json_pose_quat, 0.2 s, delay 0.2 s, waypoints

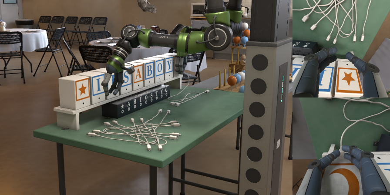R 491 -416 915, 5 0 -100, -7 100 0, 5, tips 0 -11 145, 12 10 146, -12 13 147. L 405 371 961, 25 0 -97, 0 100 0, 21, tips 0 20 145, 12 -18 146, -12 -18 146. Base. Camera -580 1658 1328, 52 -82 -24, -85 -53 -1
{"right": {"position": [0.491, -0.416, 0.915], "rotation": [0.023, -0.036, 0.999, 0.000], "gripper": 0.005, "thumb": [0.000, -0.011, 0.145], "index": [0.012, 0.010, 0.146], "middle": [-0.012, 0.013, 0.147]}, "left": {"position": [0.405, 0.371, 0.961], "rotation": [0.128, -0.002, 0.992, 0.001], "gripper": 0.021, "thumb": [0.000, 0.020, 0.145], "index": [0.012, -0.018, 0.146], "middle": [-0.012, -0.018, 0.146]}, "base": [0.000, 0.000, 0.000]}

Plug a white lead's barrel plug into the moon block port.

{"right": {"position": [0.491, -0.416, 0.916], "rotation": [0.029, -0.036, 0.999, 0.000], "gripper": 0.000, "thumb": [0.000, 0.005, 0.137], "index": [0.012, -0.001, 0.142], "middle": [-0.012, -0.001, 0.141]}, "left": {"position": [0.405, 0.371, 0.962], "rotation": [0.128, -0.008, 0.992, 0.002]}, "base": [0.001, 0.000, 0.001]}
